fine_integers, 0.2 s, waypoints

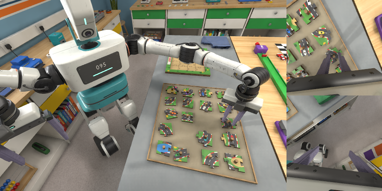R 341 -319 195, 0 0 -100, 0 -100 0, 128. L 623 376 31, 0 0 -100, 95 32 0, 32. Base. Camera 726 -144 628, -60 36 -71, 58 81 -8
34126,-31852,19504,-31412,-5,0,12800,62299,37607,3061,18309,25499,3,3245,0,0,0

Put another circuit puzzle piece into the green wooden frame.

34200,-31792,19508,-31415,-6,0,12800,62299,37607,3661,18301,25520,67,45,-51,6,-3
